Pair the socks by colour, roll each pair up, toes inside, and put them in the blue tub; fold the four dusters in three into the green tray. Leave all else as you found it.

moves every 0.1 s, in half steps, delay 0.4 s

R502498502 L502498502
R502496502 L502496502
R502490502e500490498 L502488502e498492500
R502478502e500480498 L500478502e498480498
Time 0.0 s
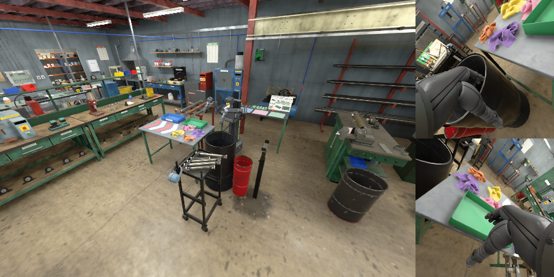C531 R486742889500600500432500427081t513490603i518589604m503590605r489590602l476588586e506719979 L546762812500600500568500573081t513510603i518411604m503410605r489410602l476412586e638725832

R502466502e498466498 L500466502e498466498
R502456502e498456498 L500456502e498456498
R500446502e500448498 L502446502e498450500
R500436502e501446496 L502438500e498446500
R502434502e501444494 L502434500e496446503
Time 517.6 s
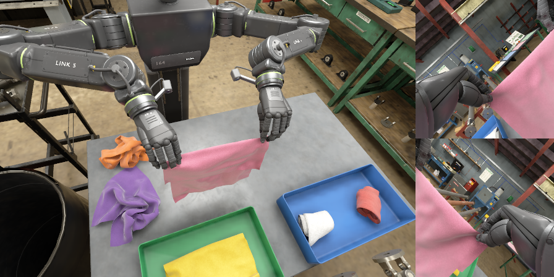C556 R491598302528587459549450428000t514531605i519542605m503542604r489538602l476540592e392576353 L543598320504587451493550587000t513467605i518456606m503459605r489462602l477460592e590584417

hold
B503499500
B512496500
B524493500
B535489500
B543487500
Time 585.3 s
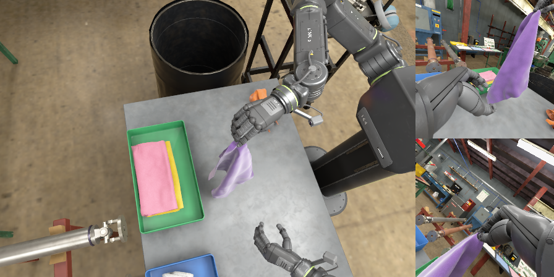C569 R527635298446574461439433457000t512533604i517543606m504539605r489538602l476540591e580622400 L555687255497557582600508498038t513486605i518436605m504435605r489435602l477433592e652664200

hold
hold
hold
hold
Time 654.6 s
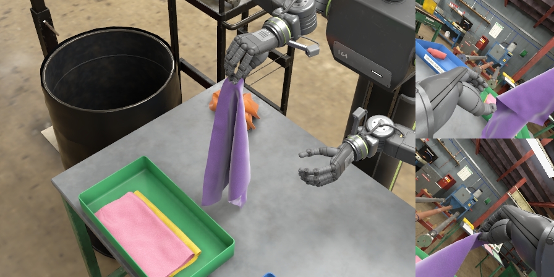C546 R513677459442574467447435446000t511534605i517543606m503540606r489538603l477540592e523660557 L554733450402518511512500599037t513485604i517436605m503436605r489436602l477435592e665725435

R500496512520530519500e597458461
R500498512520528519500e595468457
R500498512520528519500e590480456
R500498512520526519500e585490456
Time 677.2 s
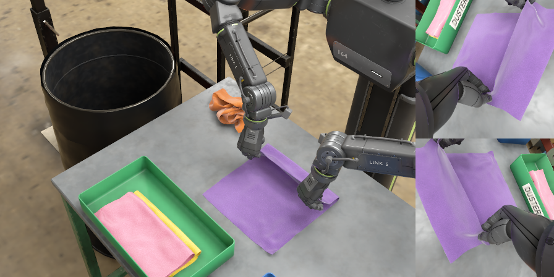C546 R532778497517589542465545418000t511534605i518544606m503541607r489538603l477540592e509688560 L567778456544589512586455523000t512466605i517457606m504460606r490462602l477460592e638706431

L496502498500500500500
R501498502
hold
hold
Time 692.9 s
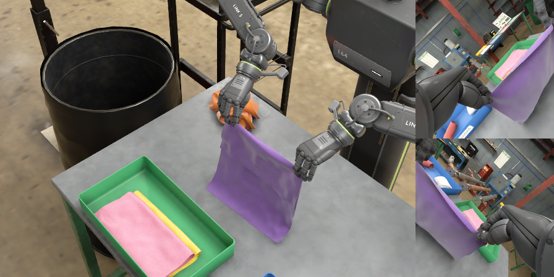C546 R512732487482595474448468421000t514532605i519544606m503543605r490538602l477540592e506680587 L549732445472595486585531542000t512469605i516459605m503459605r489461603l477460592e651698431

R458428499489502509500e508482518 L458428499494500513500
R461432499489502509500e507484517 L461432499494500513500
R464436502491500508500e506488515 L464436502495500512500
R465442504490500506500e505492513 L469442502495500512500
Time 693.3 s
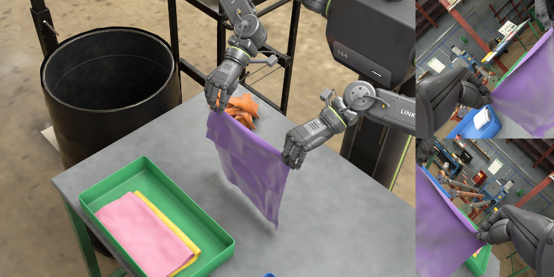C546 R505720485479592467449461423000t514533605i519544606m503543605r490538602l477540592e507678590 L542720443465592483583539541000t512469605i516459605m503459605r489461603l477460592e647694431

R471450505491500505500 L472450504496500509500
R481466504493500504500 L483466503497500506500
L492482502
hold
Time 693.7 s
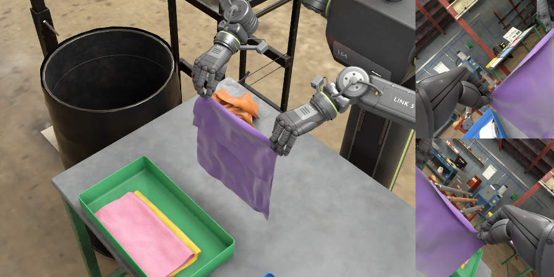C546 R497708484474589462451454426000t514533605i519544606m503543605r490538602l477540592e508675593 L534708442459589480580546539000t512469605i516459605m503459605r489461603l477460592e641690432

hold
hold
hold
hold
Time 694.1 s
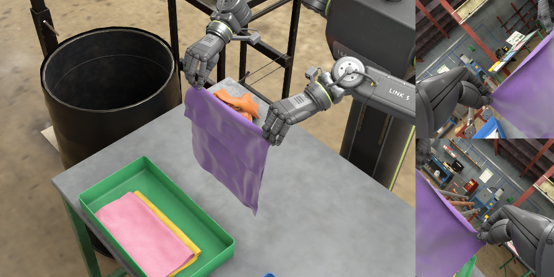C546 R493702484472587458452450428000t514533605i519544606m503543605r490538602l477540592e509674595 L530702442455587478578550539000t512469605i516459605m503459605r489461603l477460592e637688433

hold
R504498502
hold
hold
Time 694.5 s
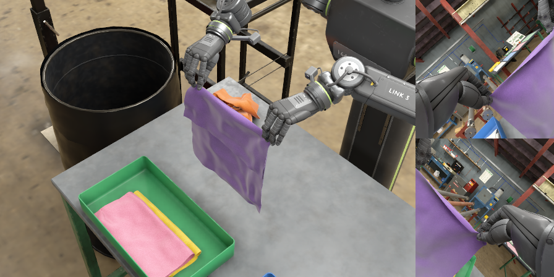C546 R493702484472586458452450428000t513533605i519544606m503543605r490538602l477540592e509674595 L530702442455587478578550539000t512469605i516459605m503459605r489461603l477460592e637688433

hold
hold
B504499500
B513496500
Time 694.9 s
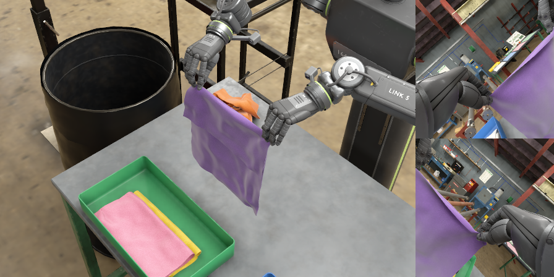C546 R493702484472586458452450428000t513533605i519544606m503543605r490538602l477540592e509674595 L530702442455587478578550539000t512469605i516459605m503459605r489461603l477460592e637688433

L500500500 B525492500
B536489500
L492504498 B543487500
B547486499
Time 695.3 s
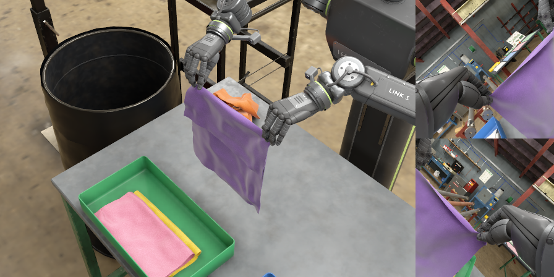C546 R493701484472586458452449428000t513533605i519544606m503543605r490538602l477540592e508674595 L530701442455587478577550539000t512469605i516459605m503459605r489461603l477460592e637688433

B545487499
B540488500
B530491500
B519494500
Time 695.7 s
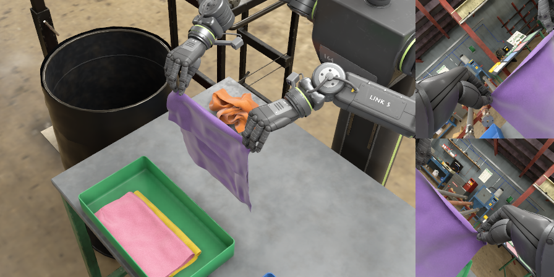C546 R480702478472586458452450428000t513533605i519544606m503543605r490538602l477540592e495674589 L517702436455587478578550539000t512469605i516459605m503459605r489461603l477460592e624689427

hold
hold
hold
hold
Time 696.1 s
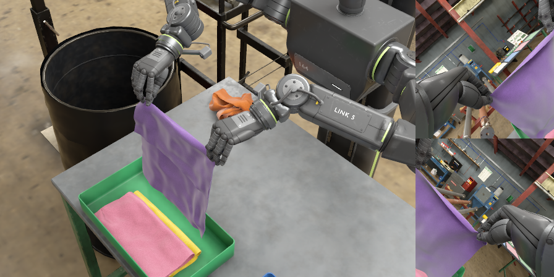C546 R462702470472587458452450428000t513533605i519544606m503543605r490538602l477540592e478674582 L499702428455587478578550539000t512469605i516459605m503459605r489461603l477460592e607688419

hold
hold
hold
hold
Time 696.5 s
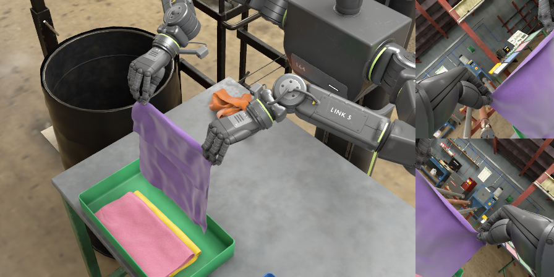C546 R463701471472586458452449428000t513533605i519544606m503543605r490538602l477540592e478674582 L499701429455586478577550538000t512469605i516459605m503459605r489461603l477460592e607688419

hold
hold
R500500500
hold
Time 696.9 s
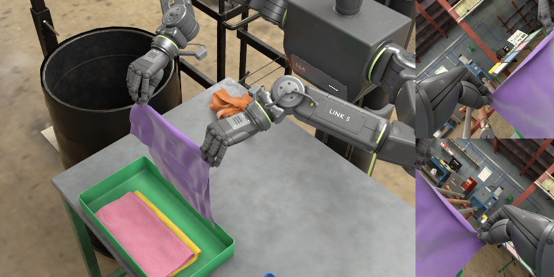C546 R462702470472586458452450428000t513533605i519544606m503543605r490538602l477540592e478674581 L498702428455587478578550539000t512469605i516459605m503459605r489461603l477460592e606688419

hold
hold
hold
hold
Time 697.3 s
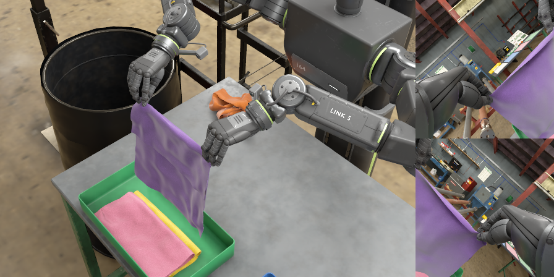C546 R462702470472586458452450428000t513533605i519544606m503543605r490538602l477540592e478674581 L499702428455587478578550539000t512469605i516459605m503459605r489461603l477460592e606688419

hold
hold
hold
hold
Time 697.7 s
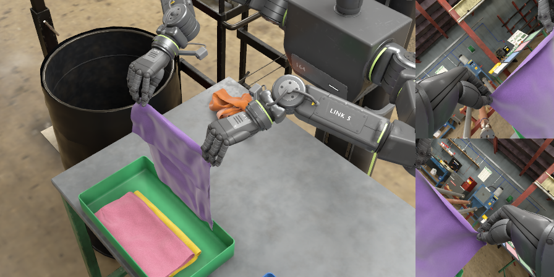C546 R462702470472586458452450428000t513533605i519544606m503543605r490538602l477540592e478674581 L499702428455587478578550539000t512469605i516459605m503459605r489461603l477460592e606688419

hold
hold
hold
hold
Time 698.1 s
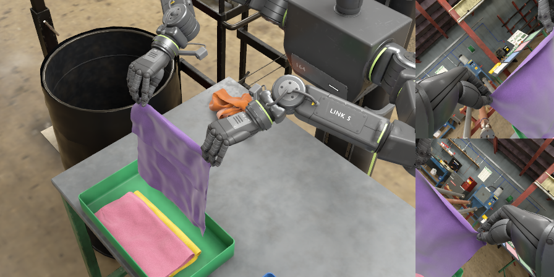C546 R462702470472586458452450428000t513533605i519544606m503543605r490538602l477540592e478674581 L499702428455587478578550539000t512469605i516459605m503459605r489461603l477460592e606688419

hold
hold
hold
hold
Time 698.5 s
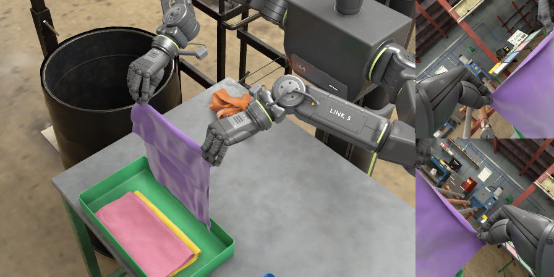C546 R462702470472586458452450428000t513533605i519544606m503543605r490538602l477540592e478674581 L499702428455587478578550539000t512469605i516459605m503459605r489461603l477460592e606688419

hold
hold
hold
hold
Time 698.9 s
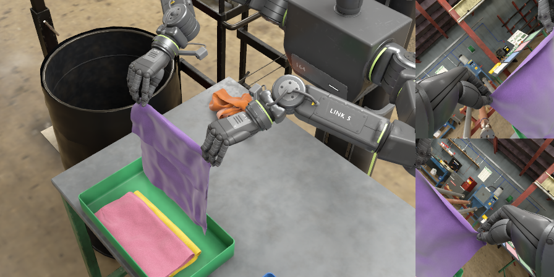C546 R462702470472586458452450428000t513533605i519544606m503543605r490538602l477540592e478674581 L499702428455587478578550539000t512469605i516459605m503459605r489461603l477460592e606688419

hold
hold
hold
hold
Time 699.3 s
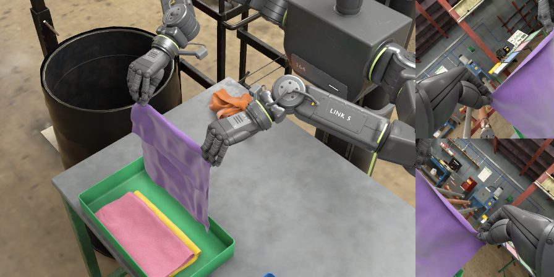C546 R462702470472586458452450428000t513533605i519544606m503543605r490538602l477540592e478674581 L499702428455587478578550539000t512469605i516459605m503459605r489461603l477460592e606688419

hold
hold
hold
hold
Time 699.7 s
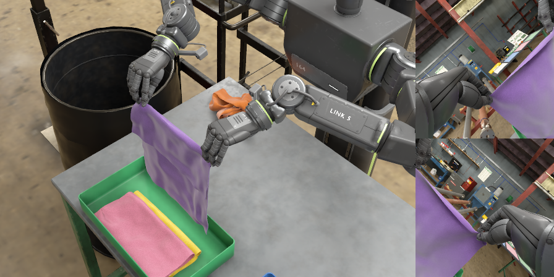C546 R462702470472586458452450428000t513533605i519544606m503543605r490538602l477540592e478674581 L499702428455587478578550539000t512469605i516459605m503459605r489461603l477460592e606688419

hold
hold
hold
R491498496 L490500494
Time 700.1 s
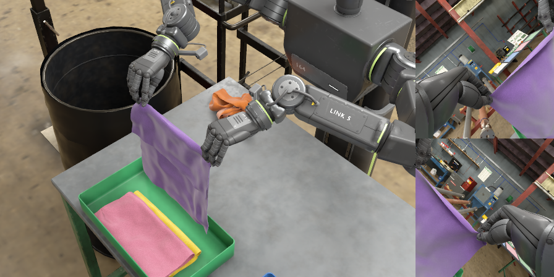C546 R462702470472586458452450428000t513533605i519544606m503543605r490538602l477540592e478674581 L499702428455587478578550539000t512469605i516459605m503459605r489461603l477460592e606688419

R480500489498500501500 L479500487499500503500
R468502479 L466502480
R461502476497500502500 L461502476498500504500
R456502475 L458504475498500504500
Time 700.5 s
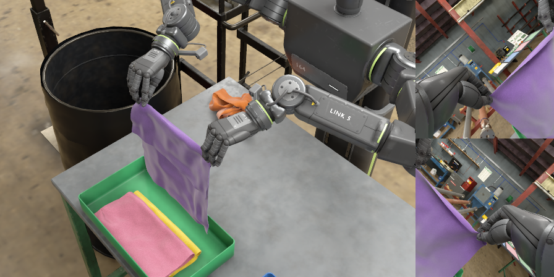C546 R462702470472586458452450428000t513533605i519544606m503543605r490538602l477540592e478674581 L499702428455587478578550539000t512469605i516459605m503459605r489461603l477460592e606688419

R455504473496500505500 L456504472496500505500
R454506471496500505500 L454506471497500506500
R451508470496500505500e496508465 L453508469
R451510470495500503500e497508463 L451510470497500506500e462508510
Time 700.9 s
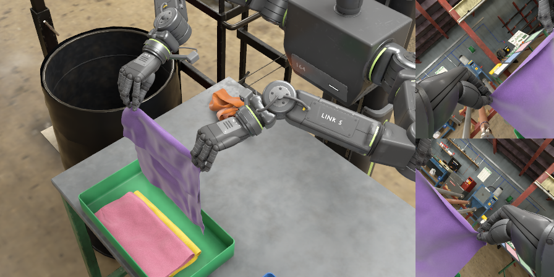C546 R456702467472586457452449429000t513533605i519544606m503543605r490538602l477540592e477675579 L493702425454586478577551538000t512469605i516459605m503459605r489461603l477460592e603689419

R451512470495500503500 L453512469
R455516470 L455516470
R456520472495500503500 L456520472498500504500
R462522473 L459524473498500504500
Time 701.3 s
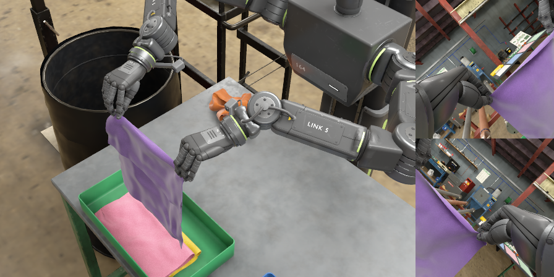C546 R447703461470584455454446429000t513533605i519544606m503543605r490538602l477540592e476677574 L484703419452585477576553537000t512469605i516459605m503459605r489461603l477460592e597691420

R464524477 L465524474498498505500
R468524479498502504500 L469524478
R474520483 L474520483498500504500
R484512488 L484514488
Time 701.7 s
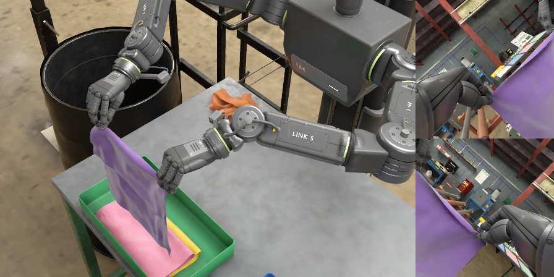C546 R439707456469583453454444431000t513533605i519544606m503543605r490538602l477540592e476679568 L476707414451583476575555537000t512469605i516459605m504459605r489461603l477460592e591693422

R494506497498500501500
hold
hold
hold
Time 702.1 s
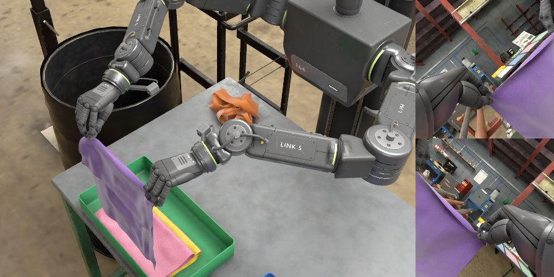C546 R433711452468582453455443432000t513533605i519544606m503543605r490538602l477540592e475683562 L469711410449582475574557536000t512469605i516459605m504459605r489461603l477460592e585696424

hold
R502512499503500498500 L501512502501500497500
R501526497507500496500 L499526503504500495500
R502536499509500495500e504498482 L501536502505498493500
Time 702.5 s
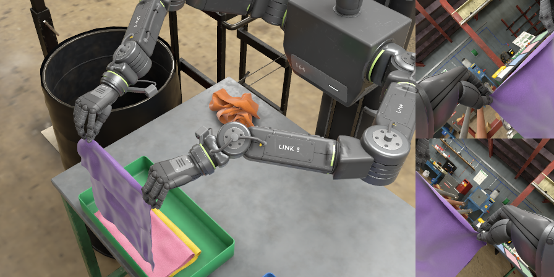C546 R433711452468582452455442432000t513533605i519544606m503543605r490538602l477540592e475684562 L469711410449582474574557536000t512469605i516459605m504459605r489461603l477460592e585697424

R505538504508500493500 L505538504506498490500
R517534513508500493500 L516536512506500490500e502498499
R527532524509500492500 L527532524506500490500e515500494
R539532533510500494500 L540530535506500490500
